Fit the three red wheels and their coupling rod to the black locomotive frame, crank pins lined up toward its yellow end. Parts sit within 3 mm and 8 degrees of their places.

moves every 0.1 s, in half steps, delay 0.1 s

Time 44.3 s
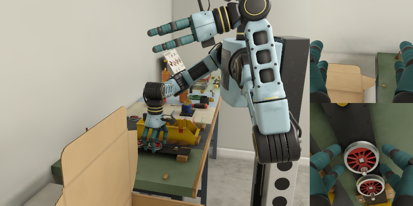C516 R500616500499600500447499415060t519462631i519539631m481538631r481462631e528571572 L505509421406529516518504598112t519566631i519434631m481434631r481566631e570566395

R503496501i500499500
R503494501
R501482504
R498464507499500503500
R495432515488496509500
R492404524478492517500
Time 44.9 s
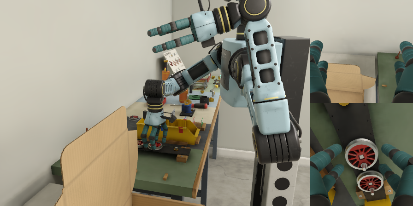C516 R499613501498600499448499415059t519463631i519538631m481538631r481462631e527571572 L505509421406529516518504598112t519566631i519434631m481434631r481566631e570566395

R484386544474484522500
R475384565473478525500
R463400590476474528500
R454426611480472531500
R450454630485474533500
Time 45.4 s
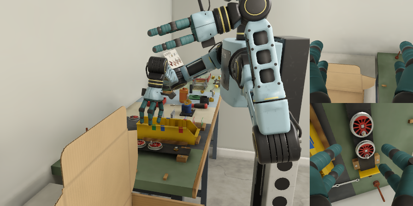C516 R494592511484597481461476411059t519463631i519538631m481538631r481462631e526567586 L505509421406529516518504598112t519566631i519434631m481434631r481566631e570566395

R449476638488474536500
R453490643495476538500
R456496645500476540500
R460500645507478542500
R465500646512480543500
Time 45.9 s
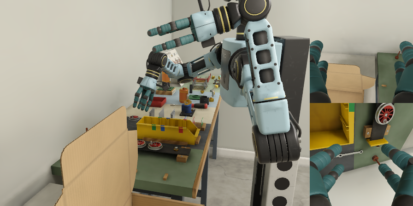C516 R483587541462587470488463408059t519463631i519538631m481537631r481462631e543565618 L505509421406529516518504598112t519566631i519434631m481434631r481566631e570566395

R469500646520482542500
R473500646527484539500
R478500647534486534500
R482502646540488528500
R486506646545488517500
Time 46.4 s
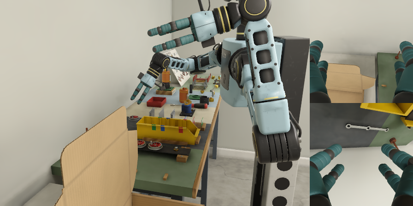C516 R477587568444580478506477403059t519463631i519538631m481537631r481462631e559558632 L505509421406529516518504598112t519566631i519434631m481434631r481566631e570566395

R489516643547486506500
R490540634544484492500
R494566622540482481500
R496594598533480473500
R499608573527480469500
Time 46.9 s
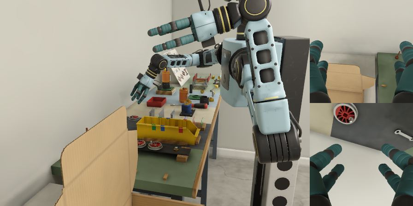C516 R474595596446584496517506402059t519463631i519538631m481537631r481462631e569550638 L505509421406529516518504598112t519566631i519434631m481434631r481566631e570566395

R500598547518482468500
R501576525512486468500
R502546510506490476500
hold
hold
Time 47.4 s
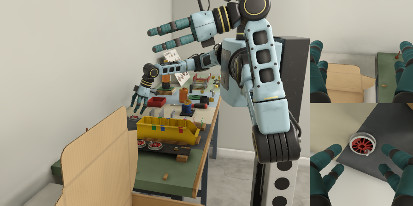C516 R474611604465594500530511405059t519463631i519538631m481537631r481462631e564555635 L505509421406529516518504598112t519566631i519434631m481434631r481566631e570566395

R502500499
hold
hold
R494516500501500487500
R485532501500500472500
R481544501500498460500
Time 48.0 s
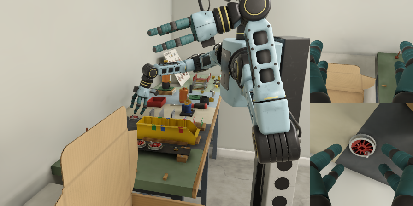C516 R474613604469595500531510406059t519463631i519538631m481537631r481462631e560557633 L505509421406529516518504598112t519566631i519434631m481434631r481566631e570566395

R478544499500498455500
R484536497502498459500
R490528497502498465500
R495518498500500477500
R500512500
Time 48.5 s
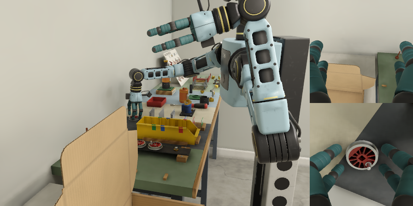C516 R471621604497600500534501406059t519463631i519538631m481537631r481462631e546561623 L505509421406529516518504598112t519566631i519434631m481434631r481566631e570566395

R501506502500500496500
hold
R503502501
hold
hold
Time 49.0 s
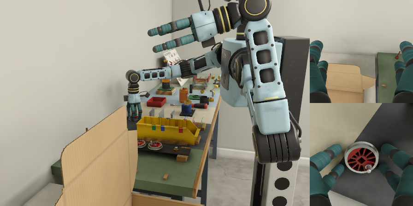C516 R471622604500600500534500406059t519463631i519538631m481537631r481462631e545561622 L505509421406529516518504598112t519566631i519434631m481434631r481566631e570566395

Rt500512500i500488500m500488500r500512500
hold
Ri500489500m500488500r500511500
Rt500512498i500481496m500481496r500519496
Rt500521492i500467486m500465486r500534486
Rt500529486i500456475m500454474r500546474
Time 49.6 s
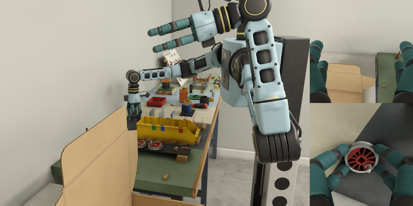C516 R471622604500600500534500406035t519475631i519526631m481528631r481472631e545561622 L505509421406529516518504598112t519566631i519434631m481434631r481566631e570566395

R503496501501500502500t499526488i500461479m500458478r500543477
R503484501500500506500t499523491i500463481m500461481r500539481
R503466501501500515500t499521492i500464482m500462482r500537482e520484525
R504444500500500528500t499520492i500466483m500463483r500536483
R506430500500500540500t499519493i500466484m500464484r500535484
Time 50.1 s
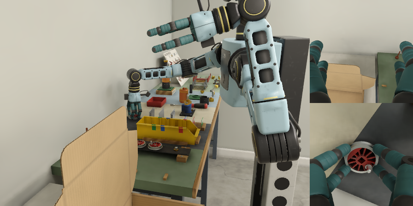C516 R470619604496600500534502406032t520477629i519525630m481527630r481474630e546561624 L504509421406529516518504598112t519566631i519434631m481434631r481566631e570566395

R509426501498500548500i500467485m500465484
R508438499498500541500
R504460500499500526500
hold
hold
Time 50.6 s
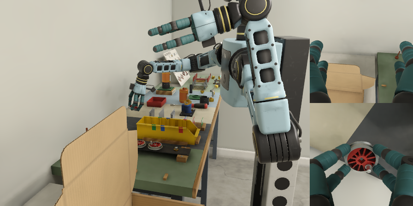C516 R471607604469595500532511406032t520477629i519525630m481527630r481474630e558555633 L505509421406529516518504598112t519566631i519434631m481434631r481566631e570566395

R502498499
hold
R504496499499500503500
R504486499497504510500
R502474495494508519500
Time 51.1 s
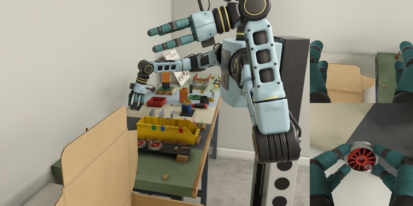C516 R471607604469595500532511406032t520477629i519525630m481527630r481474630e559555633 L505509421406529516518504598112t519566631i519434631m481434631r481566631e570566395

R503450484491516527500
R502428471488524530500
R502416452482528532500
R501418434478528532500
R503434416471526530500
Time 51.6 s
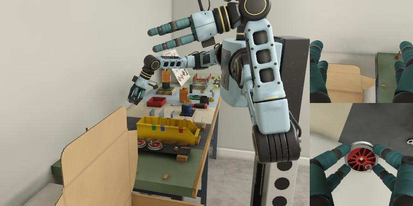C516 R470596599452587499517508402032t520477629i519525630m481527630r481474630e564553636 L505509421406529516518504598112t519566631i519434631m481434631r481566631e570566395

R504452402465524526500
R509472392459522517500
R514486388456520508500
R519494386455520500500
R522496387457520493500
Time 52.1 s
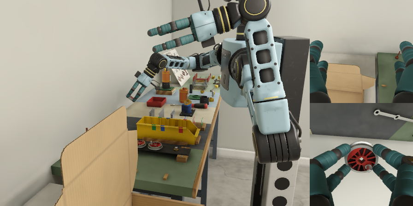C516 R471588578439578487501485401032t520477629i519525630m481527630r481474630e562555635 L505509421406529516518504598112t519566631i519434631m481434631r481566631e570566395

R528498387460520489500
R531498388461518487500
R538498390462518484500e462536461
R541498391463518482500e461534457
R546498393466520478500
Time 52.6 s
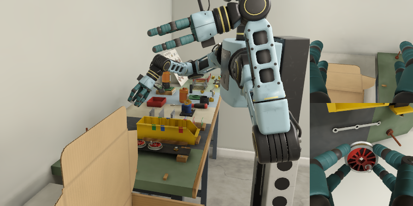C516 R477588555443578474485459410032t520477629i519525630m481527630r481474630e555563628 L505509421406529516518504598112t519566631i519434631m481434631r481566631e570566395

R550498394469520473500
R553496397476522469500
R558496397482522462500i501467484m501465484r501535484
R561496400489524459500
R564496403493524458500t498518494i501467485m501465484r501535484
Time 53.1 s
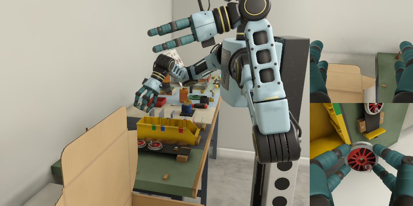C516 R487588533455583467462449423032t520477629i519525630m481527630r481474630e545570616 L505509421406529516518504598112t519566631i519434631m481434631r481566631e570566395

R570498406497526458500i501467485m501465484r501535484
R573500409500528460500i501467484m501465484r501535484
R577506414502528461500t499519493i501467484m501465484r501535484e448490411
R580516417505530462500i501467484m501465484r501535484e447468426
R579532426510530464500i501467484m501465484r501535484e447452439
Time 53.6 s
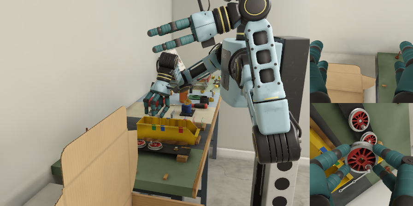C516 R501588514475593473435463434032t519476630i519524630m481527630r481474630e534574596 L505509421406529516518504598112t519566631i519434631m481434631r481566631e570566395

R574550436515532467500i501467484m501465484r501535484e455454442
R565568450519532470500i501467484m501465484r501535484e472476442
R552580462522532473500i501467484m501465484r501535484e488498440
R537574473524528474500i501467484m501465484r501535484e491498441
R524556485528520477500i501467484m501465484r501535484e488488445
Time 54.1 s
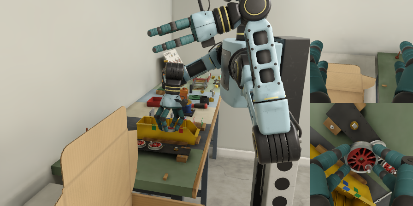C516 R514601503492599489416487448032t519476630i519524630m481527630r481474630e526567584 L505509421406529516518504598112t519566631i519434631m481434631r481566631e570566395

R512532493520512484500i501467484m501465484r501535484e488482462
R506514500512506491500i501467484m501465484r501535484
R503504501i501467484m501465484r501535484
Ri501467484m501465484r501535484
Ri501467484m501465484r501535484
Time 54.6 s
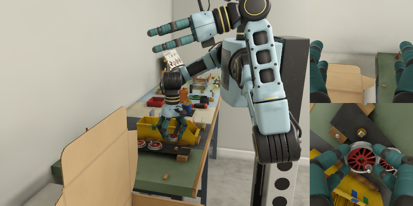C516 R516607501500600500411500453032t519476630i519524630m481527630r481474630e524565576 L505509421406529516518504598112t519566631i519434631m481434631r481566631e570566395

Ri501467485m501465484r501535484
Ri501467485m501465484r501535484
R502498499i502467485m501465484r501535484
R509502490501500502500i502467485m502465484r502535484e494490489
R515506477501502502500i502467485m502465484r502535484e490482480
R522512466500502504500t499519494i502467485m502465484r502535484e491484469
R523516464i502467485m502465484r502535484
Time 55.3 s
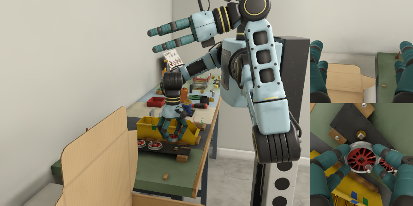C516 R517607500500600500411500454032t519476630i519525630m481527630r481474630e523564575 L505509421406529516518504598112t519566631i519434631m481434631r481566631e570566395

R519520471499502503500i502467485m502465484r502535484
R513522482i502468484m502465484r502535484
R508522493t499518494i502468485m502465485r502534485
R504520499i502468485m502466485r502534485
R503518501i502468486m502466485r502534485
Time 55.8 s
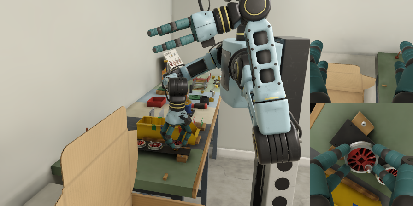C516 R520611494498600500411499455032t519476630i519524630m481527630r481474630e523564570 L505509421406529516518504598112t519566631i519434631m481434631r481566631e570566395

R503518501i502468486m502466485r502534485
R503518501i502468486m502465485r502534485
R503516501i502468486m502466485r502534485
R501512502i502468485m502465484r502534484
Ri502468486m502466485r502534485
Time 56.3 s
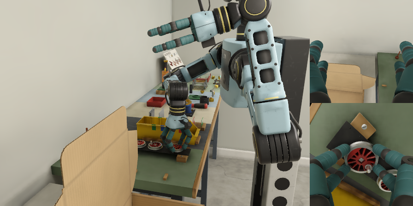C516 R520615494498600500411499455032t519476630i519524630m481527630r481474630e524566570 L505509421406529516518504598112t519566631i519434631m481434631r481566631e570566395

Ri502468485m502465484r502534484
Ri502468485m502465484r502535484
Ri502468485m502465484r502535484
Ri502468485m502465484r502535484
Rt499514496i502472490m502470490r502530490
Rt499502502i501486498m501484498r501516498
Rt499484505i501513505m501511505r501489505
Rt499464502i500536502m500531502r500470502
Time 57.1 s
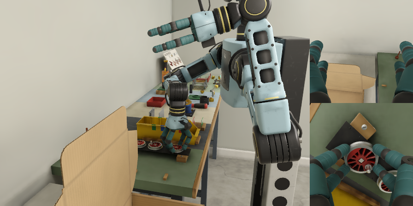C516 R520615494498600500411499455033t519475631i519524631m481527631r481473631e524566570 L505509421406529516518504598112t519566631i519434631m481434631r481566631e570566395

R503506503t500468500i500536500m500538499r500464499
Rt500475498
R503502503501500502500t500487497i500516497r500484497
Rt500491497i500509498m500507498
Rt500494498
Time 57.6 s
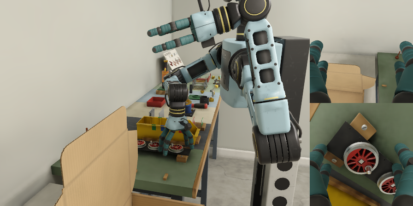C516 R520616494499600500411499455110t518436632i519563632m481564632r481436632e524566570 L505509421406529516518504598112t519566631i519434631m481434631r481566631e570566395

R501492502t500510499i500490499m500489499r500511499
R499480503m500489500
R498458505493502503500t500512500i500489499m500489499r500510499
R495432508478504510500t500512500i500490499m500490499r500511499
R492408512465510515500t500513497i500488498m500489499r500512497
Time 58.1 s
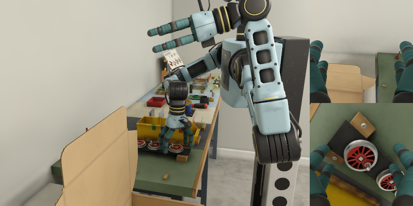C516 R520612494497600499411497455092t519446631i519554631m481554631r481446631e524565572 L505509421406529516518504598112t519566631i519434631m481434631r481566631e570566395

R490392514457514516500t500512492i500488493m500488493r500512493
R482386520455518517500t500516484i500486486m500486487r500516485
R470388524455520517500t500515484i500484483m500483483r500516484e504482575
R454398532456520519500t500512487i500486486m500486485r500513486
R439412542458522518500t500509492i500490490m500490489r500509490
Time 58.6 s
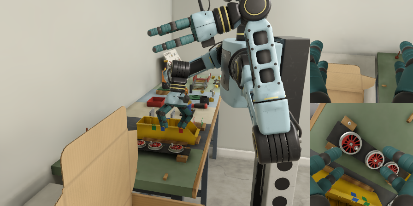C516 R516593496486595474408477467051t518468617i519535620m481535620r481466619e524563584 L505509421406529516518504598112t519566631i519434631m481434631r481566631e570566395

R425432556461522521500t500508496i500491494m500492493r500508494
R415452564465522526500i500492497m500492497r500509497
R409470570472524528500t500505500i500495499m500497499r500503499
R408484573483524523500i500495499m500495499r500505499
R409494577492526518500t500504498i500493497m500493497r500506497
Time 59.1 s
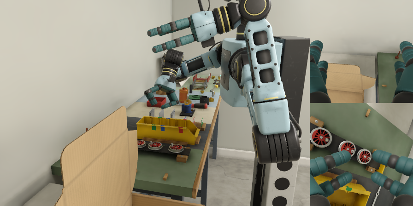C516 R501580506467582453410458489025t519480609i519521610m481522609r481479609e530562602 L505509421406529516518504598112t519566631i519434631m481434631r481566631e570566395

R410498578498524511500t500501500i500498500m500497500r500503500
R411500582501524508500t500505498i500494497m500494497r500506497
R412500586502524506500t500499501i500501501m500501501r500499501
R415500587502524506500m500501501
R418502590502524506500
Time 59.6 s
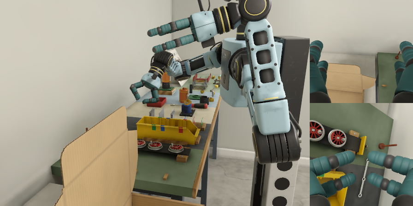C516 R482579522453577458414450506015t519484608i519515608m481516607r481484607e535562612 L505509421406529516518504598112t519566631i519434631m481434631r481566631e570566395

R422510589503524501500
R427526589508524493500e506486515
R434546580513524482500
R443568570516524473500
R456588555516522464500
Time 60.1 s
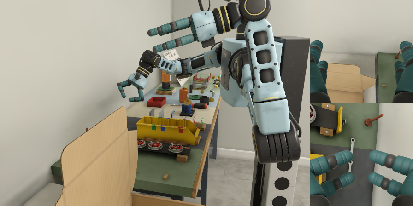C516 R466582539448580469414452518020t519482609i519518609m481518609r481482609e538559616 L505509421406529516518504598112t519566631i519434631m481434631r481566631e570566395

R470602539517522460500
R480608527516520458500
R487612518516522456500
R492600512516520458500
R495580508516516462500
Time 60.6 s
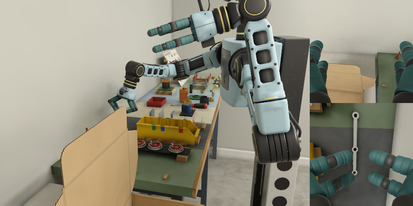C516 R459603548469594484407474527020t519482609i519518609m481518609r481482609e532561608 L505509421406529516518504598112t519566631i519434631m481434631r481566631e570566395

R498550505513510472500
R501526504
hold
hold
hold
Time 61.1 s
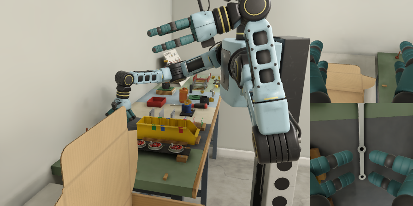C516 R458614549487599494406490533020t519482609i519518609m481518609r481482609e528562598 L505509421406529516518504598112t519566631i519434631m481434631r481566631e570566395

hold
R497520497502500495500
R493540494505500490500
R492556490507500485500
R491558493509498484500
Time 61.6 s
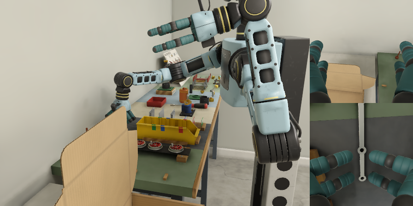C516 R458616549489599495406491532020t519482609i519518609m481518609r481482609e527562596 L505509421406529516518504598112t519566631i519434631m481434631r481566631e570566395

R493550494507498485500
R497540497506498487500
R500526500
R503516501503500497500
R503508503
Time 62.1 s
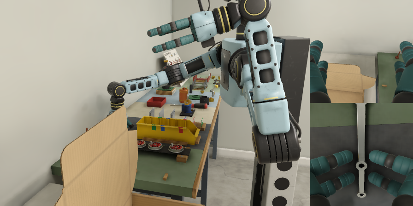C516 R456626547500600499405500531020t519482609i519518609m481518609r481482609e524562584 L505509421406529516518504598112t519566631i519434631m481434631r481566631e570566395

hold
hold
Rt500505500i500495500m500495500r500505500
R501498502
Rt500505500i500495500m500495500
R503496501t500505500i500495500m500495500r500505500
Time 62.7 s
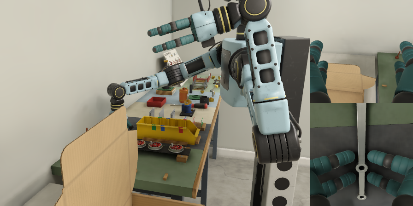C516 R456627548500600500405500532012t519486609i519514609m481514609r481486609e524562584 L505509421406529516518504598112t519566631i519434631m481434631r481566631e570566395

R503496501t500505500i500495500m500495500r500505500
Rt500505500i500495500m500495500r500505500
Rt500499500i500497500m500495500r500505500
R503498501t500500499i500499499m500499499r500500499
Rt500502498i500497498m500498498r500502498
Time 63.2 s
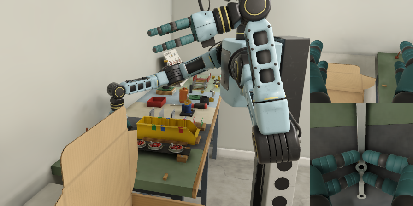C516 R456627547500600500405500532002t519491609i519509609m481509609r481491609e524562584 L505509421406529516518504598112t519566631i519434631m481434631r481566631e570566395

Ri500497497m500497497
Rt500503499r500503498
Ri500497498
Rm500497498r500503498
Rt500502499i500496498m500496498r500504498
R503498503
R503496503
R503494503
R501490502
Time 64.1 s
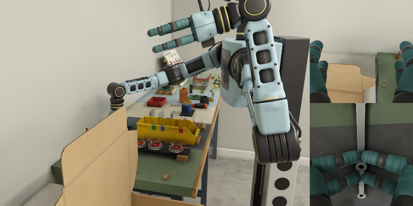C516 R456627548500600500405500532000t519492608i519508608m481508608r481492608e524562584 L505509421406529516518504598112t519566631i519434631m481434631r481566631e570566395

R503480501499500503500
R503468501496500508500
R503452503491500521500e512498562
R505436502482500532500e524500587
R506430504479500540500
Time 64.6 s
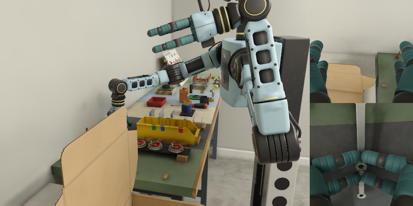C516 R456621547494600498405495532000t519492608i519508608m481508608r481492608e524562588 L505509421406529516518503598112t519566631i519434631m481434631r481566631e570566395

R508432504477500543500
R508450504484500532500
hold
hold
hold
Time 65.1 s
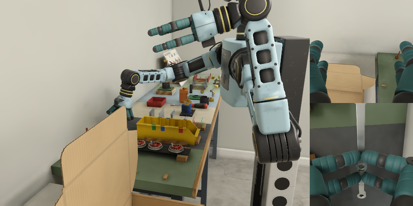C516 R457611548472595487408477533000t519492608i519508608m481508608r481492608e531563604 L505509421406529516518504598112t519566631i519434631m481434631r481566631e570566395

hold
hold
R504490500497494510500t500504497i500494495m500494495r500506495
R506480500494488519500t500505496i500492494m500492494r500508494
R509462497495478527500
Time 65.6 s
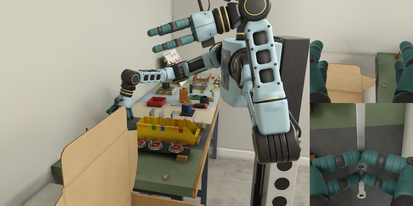C516 R457610547470594485408476532000t519492608i519508608m481508608r481492608e531563605 L505509421406529516518504598112t519566631i519434631m481434631r481566631e570566395

R512444493499468532500
R517432487502464533500
R522426483504460533500
R528426477504462533500
R532430471505462530500
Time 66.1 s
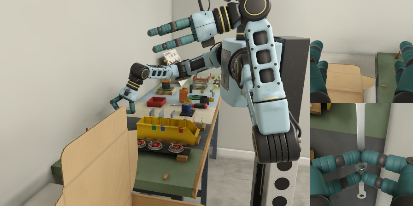C516 R459598545454586477411456512000t519492608i519508608m481508608r481492608e536562612 L505509421406529516518504598112t519566631i519434631m481434631r481566631e570566395

R537436463506462528500
R543446454508460521500
R547456448511460513500
R549466443514460503500
R552476440520460497500e467476474
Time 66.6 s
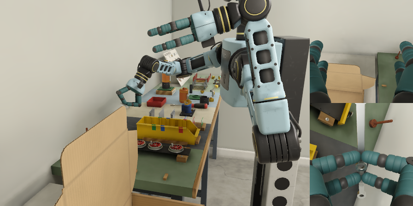C516 R466587536448580468420442486000t519492608i519508608m481508608r481492608e537559616 L505509421406529516518504598112t519566631i519434631m481434631r481566631e570566395

R554484437524460491500
R555492437526460488500
R555494437526460488500
R555500437526458488500
R555502437526458488500
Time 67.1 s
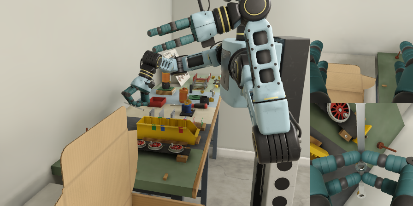C516 R477585523462587469425452455000t519492608i519508608m481508608r481492608e530555609 L505509421406529516518504598112t519566631i519434631m481434631r481566631e570566395

R554510437525458486500
R552516438525458486500
R550526441526458488500
R548536446524456489500
R544548452524456489500
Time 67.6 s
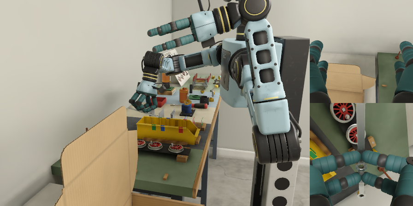C516 R487588510478595477439468427000t519492608i519508608m481508608r481492608e523552596 L505509421406529516518504598112t519566631i519434631m481434631r481566631e570566395

R538558458523456487500
R530566465525458486500
R524566474525458486500
R516556481526464484500
R510542488526472484500
